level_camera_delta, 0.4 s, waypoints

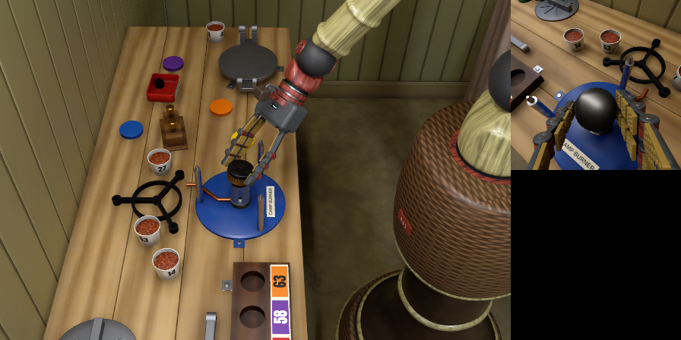R -24 915 855, -53 73 -42, -61 1 79, 57. Camera 1030, 0 73 68, 100 0 0

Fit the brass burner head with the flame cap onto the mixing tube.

R502508502501500499491
